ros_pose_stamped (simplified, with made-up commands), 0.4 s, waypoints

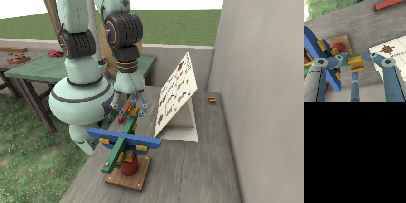R 302 -206 204, 0 -2 -100, 71 71 -2, 45, tips 0 -30 146, 27 15 147, -26 15 146. Base. Camera 475 -586 527, -21 79 -57, 97 24 -3
pose: {position: {x: 0.3022, y: -0.2056, z: 0.2040}, orientation: {x: 0.383, y: 0.923, z: -0.010, w: 0.003}}
gripper: {position: 0.0452}
thumb: {thumb_x: 0.0000, thumb_y: -0.0304, thumb_z: 0.1464}
index: {index_x: 0.0272, index_y: 0.0151, index_z: 0.1466}
middle: {middle_x: -0.0264, middle_y: 0.0147, middle_z: 0.1463}
base: {forward: 0.0000, left: 0.0000, turn_left: 0.000}

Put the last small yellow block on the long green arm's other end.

pose: {position: {x: 0.3168, y: -0.1915, z: 0.3338}, orientation: {x: 0.442, y: 0.897, z: -0.014, w: 0.007}}
gripper: {position: 0.0463}
thumb: {thumb_x: 0.0000, thumb_y: -0.0312, thumb_z: 0.1463}
index: {index_x: 0.0276, index_y: 0.0156, index_z: 0.1465}
middle: {middle_x: -0.0275, middle_y: 0.0150, middle_z: 0.1462}
base: {forward: 0.0000, left: -0.0001, turn_left: 0.000}
